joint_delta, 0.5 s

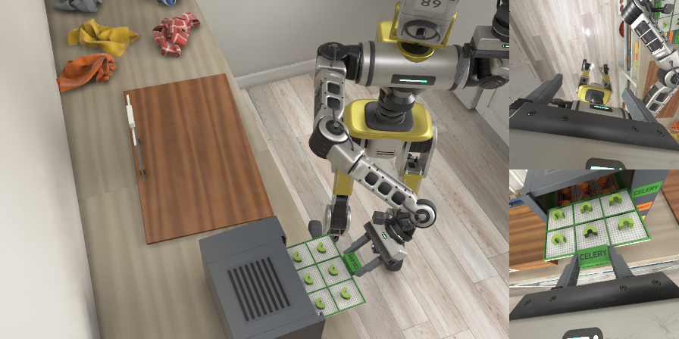R joints 91 6 -105 64 56 -105 -58, 583 -152 166, 32 -69 -65, -91 -42 0, 51. L joints 159 14 -114 65 -28 116 -129, 330 88 565, 0 0 -100, 0 -100 0, 110. Torso joints 469. Base. Camera 1242 -345 1330, -63 -5 -78, -8 100 0

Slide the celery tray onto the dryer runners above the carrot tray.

R502539495493485532467488 L500500500501500500500500 B500500500
